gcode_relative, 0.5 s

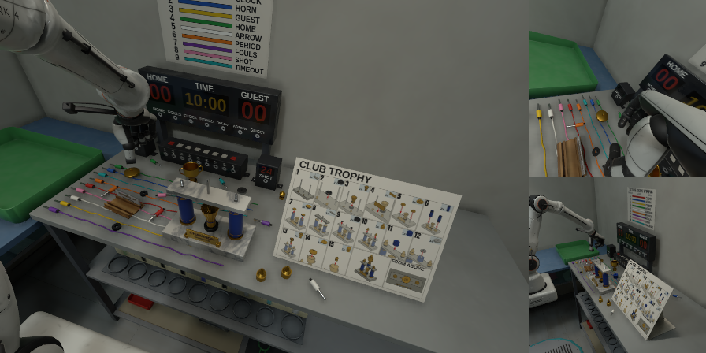R 613 303 173, -7 8 -99, 81 59 -1, 22, tips 23 36 155, 24 95 157, 9 62 106, -14 57 93, -30 56 84. Base. Camera 92 -240 634, 77 16 -62, 26 -96 8

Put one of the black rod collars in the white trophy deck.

G91 G1 X14.9 Y-3.5 Z-46.8 A1.4 B1.0 C10.4 S18.7
M100 (thumb) 1.0 2.6 0.1
M100 (index) 0.1 0.3 0.6
M100 (middle) 0.3 -0.2 -0.4
M100 (ring) 0.1 0.2 0.9
M100 (little) -0.2 0.2 1.0
